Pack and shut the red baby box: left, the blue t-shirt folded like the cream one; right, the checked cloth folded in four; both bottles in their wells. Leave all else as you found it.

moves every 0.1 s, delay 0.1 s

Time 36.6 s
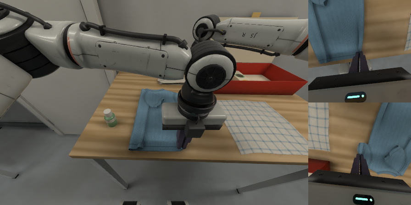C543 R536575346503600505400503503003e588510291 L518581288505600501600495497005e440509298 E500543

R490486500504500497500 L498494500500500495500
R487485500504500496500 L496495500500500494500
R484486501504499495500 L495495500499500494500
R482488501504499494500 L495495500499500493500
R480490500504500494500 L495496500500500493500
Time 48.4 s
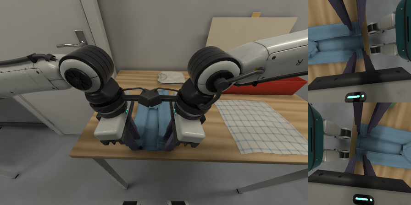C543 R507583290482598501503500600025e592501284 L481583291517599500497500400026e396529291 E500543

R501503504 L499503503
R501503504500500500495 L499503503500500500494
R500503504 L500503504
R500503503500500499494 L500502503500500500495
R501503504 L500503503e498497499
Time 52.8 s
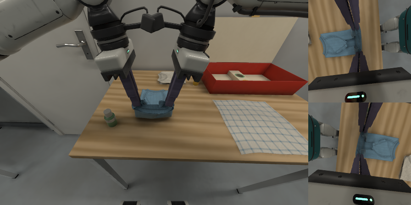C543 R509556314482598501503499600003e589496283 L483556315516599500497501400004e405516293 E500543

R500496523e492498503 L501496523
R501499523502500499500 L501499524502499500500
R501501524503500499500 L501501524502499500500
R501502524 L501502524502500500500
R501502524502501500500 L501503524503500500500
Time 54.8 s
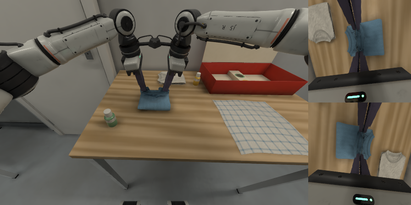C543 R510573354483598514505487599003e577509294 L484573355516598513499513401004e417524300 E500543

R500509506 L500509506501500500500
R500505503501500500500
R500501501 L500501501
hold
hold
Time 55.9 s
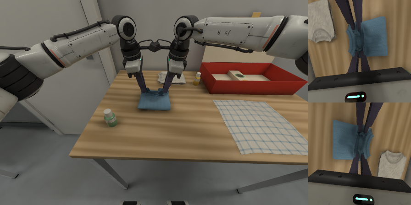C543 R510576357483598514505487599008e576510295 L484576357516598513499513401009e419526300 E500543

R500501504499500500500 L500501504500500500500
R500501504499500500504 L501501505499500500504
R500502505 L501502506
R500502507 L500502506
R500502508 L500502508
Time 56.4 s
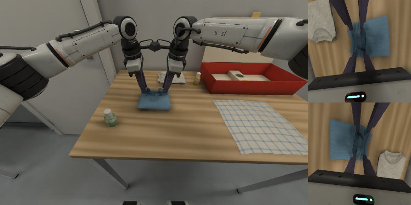C543 R510577359483598513505488599026e573512296 L484577360516598512499512401026e421526301 E500543

R500502510 L500502510
R500503512 L500503511
R500503512500500500503 L500503512501500500503
R500501513 L501502514
R501500514501500500500 L501501515
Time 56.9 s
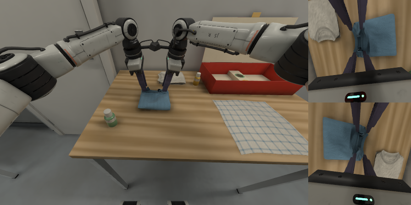C543 R510578365483598513505488599026e568515298 L485578366516598512499512401026e427527302 E500543

R501501513 L501500514501500500500
R501501512501501500503 L500500512501500500503
R499500509 L500500508501500500500
R500498506502500500506 L500498505501500500506
R500495503 L500495503
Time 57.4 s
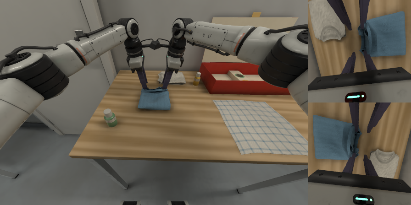C543 R511578371483598514506487599039e563516299 L485578372516598513499513401039e433526302 E500543

R500491501500500500504 L500491501501500500504
R499489500 L500489501
R500488500500500500503 L500488501500500500503
R501489501 L501489500
R500491501 L500490500
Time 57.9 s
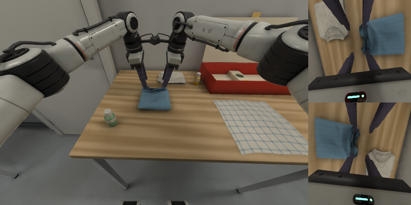C543 R511573372483598514505486599045e562514299 L485573373517598514499514401046e435523302 E500543

R500494500 L499494500
L500498500
R500500500
hold
hold
hold
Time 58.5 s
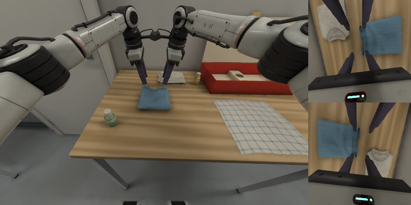C543 R511571372483598514505486599045e561514299 L485571373516598514499514401046e435522301 E500543

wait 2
R500500499 L500500499 B501500500
R500500497 L500500497e495497499 B503500500
R500500495 L500501495 B506500500
R500500492e510493497 L500500492 B508500500
R501500490 L500500489 B510500500
R500500488 L499500487 B512500500
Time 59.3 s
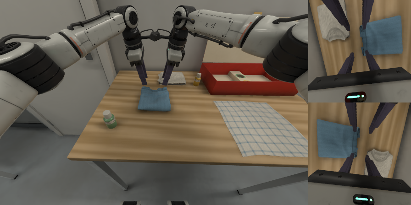C543 R511571369483598515505486599045e566511298 L485571370516598514499514401046e430522302 E500543

R500500487 L500501487 B514500500
R500500486 L500501487 B514500500
R500500486 L500500486 B514500500
R500500486 L500499486 B513500500
R500500488 L500500488 B512500500
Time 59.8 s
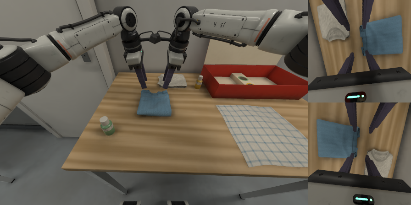C543 R510571362483597515506486599045e573509296 L485571362516598514499514401046e422523301 E500543

R501500490 L500500489 B511500500
R500500492 L500500491 B508500500
R500500494 L500500495 B505500500
hold
L500500499
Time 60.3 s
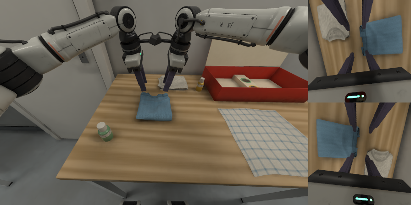C543 R511571357483598515505486599045e576508294 L485571358516598514499514401046e420523300 E500543

hold
hold
hold
R500500498499500500503 L500500498499500500503
R500500496497499500505 L500500496497500500505
R499500495496499500500 L500500495496501500500
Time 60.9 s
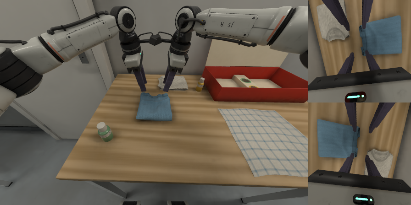C543 R511571356483598513505487599045e575508295 L485571357516598512499513401046e420523300 E500543

R499501494496499500508 L499501494496501500505
R500501494495499500500 L499501493495501500500
R500502493494499500504 L499501493494501501504
R499502493494499501500 L500502493494501501500
R499503494494499500500 L500502494494501500500
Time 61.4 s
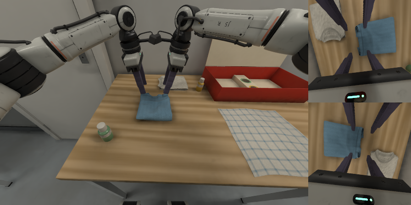C543 R510571353483598503503497600057e573510296 L484571354516599503497503400058e423523300 E500543

R500505495495499500500 L500504494494501500500
R500508495496499500503 L500507495496500500503
R500510496496500500500 L500511495497500501500
R499512496496500500500 L500513496496501500500
R500513498497499500500 L500513498497501500500
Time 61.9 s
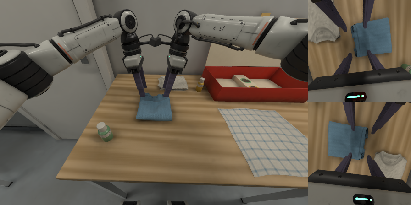C543 R510575350482598494502506600060e571513297 L484575351515599494496494400061e425526301 E500543

R500513499 L500512499498500500500
R500512499499500500500 L500512499
R500512500 L500512500
R500510501 L500510501
R500508500 L500508500
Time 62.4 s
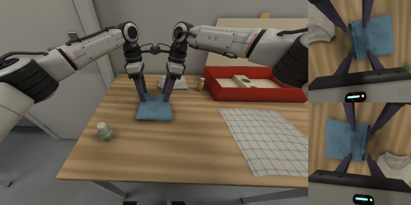C543 R510582350482598491501509600060e571517298 L484582350516598491496491400061e424530301 E500543

L500505500
hold
R500502501
hold
R500502500500500500497 L500502500500500500496
R500502499 L500502499
R500502498500500500492 L500502498500500500492
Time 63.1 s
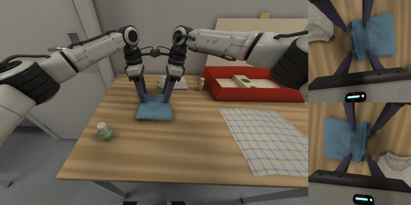C543 R510583350482598491501509600060e571517299 L484583350516598490496491400061e424530302 E500543

R500502498 L500502498
R500502498499500500488 L500502498499501500496
R500502498 L500502498
R500502498499499500495 L500502498499500501495
R500501498 L499502497
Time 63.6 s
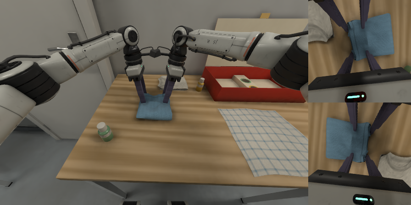C543 R510583348482598490501511599044e571517299 L484583349516598489495489401044e425530302 E500543

R500502498499500500496 L500502497499500500495
R500502497 L500502497
R500502497499500500495 L500502498499500500496
R500502497 L500502497499501500500
R500502498498499500495 L500502498498501500495
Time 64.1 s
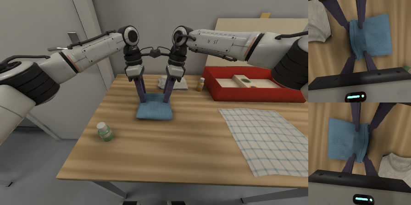C543 R510583347482598488501512599035e572517299 L484583348515598487495488401035e424531302 E500543

R500502497 L500502497
R500503498498500500496 L500502498498500500496
R500502497497500500500 L499502497498500500500
R500502497497499499495 L500503497497501500495
R500502497498499499500 L500502497
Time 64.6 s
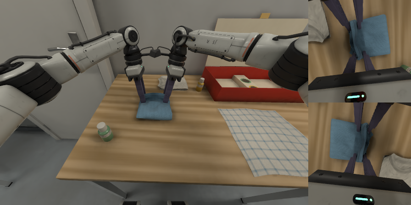C543 R510583346482597484500517599021e570518299 L484583346515597483494484401022e425531302 E500543

R500502498498500500495 L500502498498500501495
R500502497 L499502497
R500502497499500500495 L499502497499500500495
R500502497 L499502497
R501502497 L500503498e497498499
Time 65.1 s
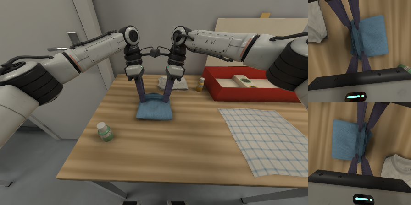C543 R510583344482597481500519598013e570518299 L484583345515597481494481402013e425531302 E500543

L500503498
hold
hold
R501502500500500500495 L499502500500500500495
hold
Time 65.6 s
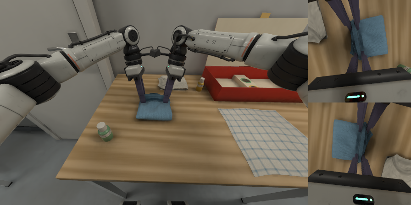C543 R510583344482597482500519598013e571518299 L484583344515597481494481402013e425530302 E500543

R500502499500500499495 L500503500500500501495
hold
L499503500
R501503500
R501503500499500500495 L499503500500500500495
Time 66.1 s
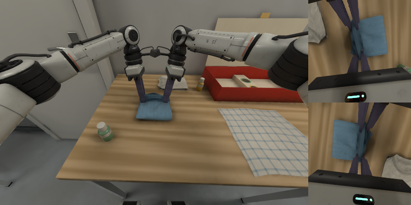C543 R510583344482597482500518598009e570518299 L484582344515597481494481402010e425530302 E500543

R501503500499500500495 L499503501500500500495
R500503500500500500495 L499504501
hold
R501503500
hold
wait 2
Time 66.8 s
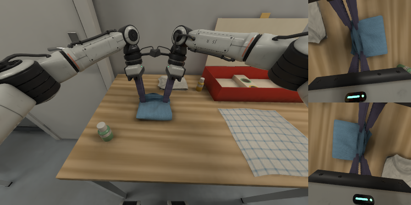C543 R510583344482597482500519598007e571518299 L484582344515597481494481402007e425530302 E500543

hold
R501500499501500499500 L499501500501499500500
R501497499502500499500 L499498500502499500500
R500494498503500500500 L499495499503500500500
R500492498504501500500 L500492498504500500500
R501490498504501500500 L500489497505499500500
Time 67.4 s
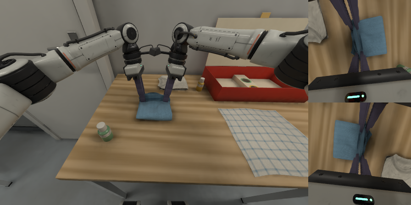C543 R510580343482597486500514599007e573515297 L484580343515598485494486401007e422529301 E500543

R501489497505501500500 L499488497505499500500
R500488497505501500500e509486494 L499489497505499500500
R500488497505501500500 L500489496505499500500
R500490496505501500500 L500490496505499500500
R500492496504501500500 L500492497504499500500
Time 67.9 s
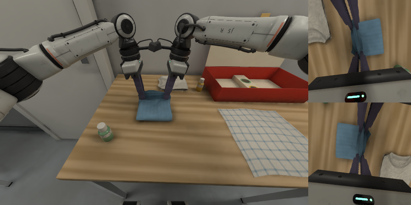C543 R510574341482598496502504600007e579510294 L484574341516599495496496400007e416526299 E500543

R500493497504500500500 L500493497503499500500
R500495498503500499500 L499494498503500500500
R500497499
hold
hold
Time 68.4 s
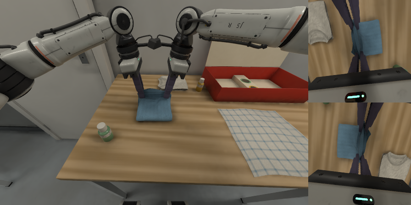C543 R510572340483599500503500600007e580508293 L484572341516599500497500400007e414525299 E500543

hold
hold
hold
R501500499 L500500499
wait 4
R500497497502500500500 L500498497502499500500
